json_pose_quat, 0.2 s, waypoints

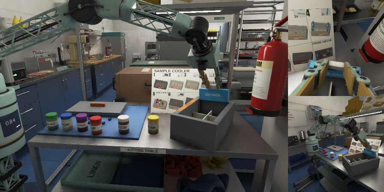R 1230 140 1081, 36 54 -76, 87 -48 8, 43. Base. Camera 988 -861 1302, -12 95 -28, 99 12 -2
{"arm": {"position": [1.230, 0.140, 1.081], "rotation": [0.143, -0.801, -0.488, -0.314], "gripper": 0.043}, "base": [0.000, 0.000, 0.000]}

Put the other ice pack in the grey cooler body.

{"arm": {"position": [1.233, 0.139, 1.076], "rotation": [0.157, -0.804, -0.483, -0.310], "gripper": 0.031}}
